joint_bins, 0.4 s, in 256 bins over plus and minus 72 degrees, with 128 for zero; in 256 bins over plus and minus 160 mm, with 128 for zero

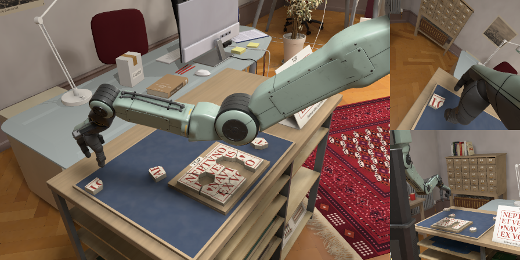R joints -1 45 54 -18 -67 29, 855 -26 142, -1 0 -100, 90 -44 -1, 35, tips 20 19 149, 20 93 150, 8 53 90, -13 48 80. Torso joints 751. Base. Camera 275 681 777, 27 -79 -55, -96 -29 -5

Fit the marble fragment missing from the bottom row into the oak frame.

128 134 116 130 135 125 76 128 128 128 128 128 128 128 128 128 128 128 128 128 128 128 128
